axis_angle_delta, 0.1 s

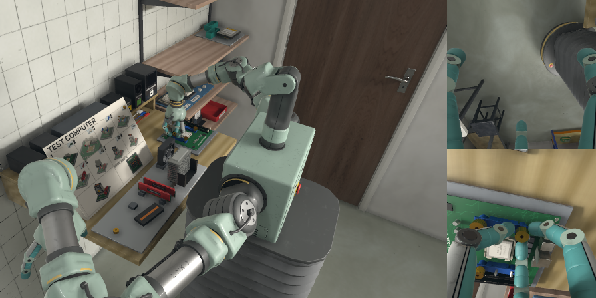R 533 -441 49, 0 0 -100, 94 -33 0, 22, tips 0 -19 147, 17 10 146, -17 10 146. L 329 427 307, -1 0 -100, 30 -95 0, 142, tips 0 82 147, 71 -41 147, -71 -41 147. Base. Camera -89 765 1011, 24 -76 -60, -92 -38 12

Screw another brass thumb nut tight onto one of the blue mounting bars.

right position: 0.0 0.0 0.1; rotation: -0.02 0.06 -1.00 0.9; gripper: 1.6; thumb: 0.0 0.5 0.0; index: -0.4 -0.2 0.0; middle: 0.4 -0.2 0.0
left position: 0.0 0.0 0.0
base: 0.0 0.0 0.0
